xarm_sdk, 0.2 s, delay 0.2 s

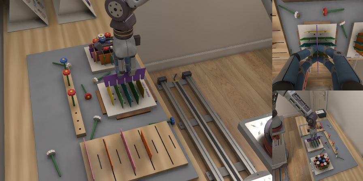R 658 -395 132, 0 0 -100, -1 -100 0, 0, tips 18 -7 146, 18 6 146, -18 6 146, -18 -7 146. Base. Camera 862 333 777, -23 -68 -70, -95 32 0
arm.set_servo_cartesian([658.1, -395.0, 131.6, 179.9, 0.1, -0.5])
arm.set_gripper_position(0)
arm.move_thumb(18.4, -6.7, 146.0)
arm.move_index(18.4, 6.1, 146.1)
arm.move_middle(-18.4, 6.0, 146.0)
arm.move_ring(-18.4, -6.8, 146.0)
base.move(0.0, 0.0, 0.0)

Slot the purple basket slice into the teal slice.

arm.set_servo_cartesian([658.3, -395.8, 111.4, 179.1, -0.7, 0.0])
arm.move_thumb(18.4, 2.8, 141.3)
arm.move_index(18.4, -8.3, 138.6)
arm.move_middle(-18.4, -8.5, 138.6)
arm.move_ring(-18.4, 8.6, 138.3)
